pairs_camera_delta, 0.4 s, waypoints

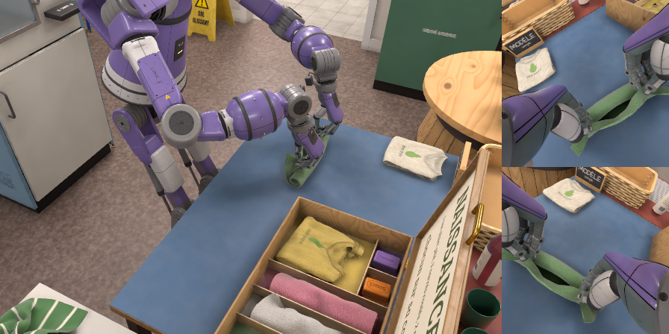R 140 -27 1291, -33 48 82, 84 54 3, 0, tips 19 44 123, 20 59 126, 4 53 124, -12 51 121. L 201 -108 1382, -44 62 66, -77 -63 8, 0, tips 17 -46 122, 22 -58 127, 3 -53 123, -12 -45 119. Base. Camera 1699, 0 -75 -66

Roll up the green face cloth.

R: position x=+15 y=+8 z=-2 rotation rx=+2.2 ry=-3.1 rz=+3.5 thumb thumb_x=-2 thumb_y=+14 thumb_z=-7 index index_x=-1 index_y=-14 index_z=-5 middle middle_x=+0 middle_y=-3 middle_z=-2 ring ring_x=+0 ring_y=+1 ring_z=+1 | L: position x=+15 y=+9 z=-3 rotation rx=+2.8 ry=-2.8 rz=+3.3 thumb thumb_x=+4 thumb_y=-33 thumb_z=-22 index index_x=-4 index_y=+31 index_z=-16 middle middle_x=+1 middle_y=+8 middle_z=-4 ring ring_x=+0 ring_y=+0 ring_z=+0 | base forward=+0 left=+0 turn_left=+0.0
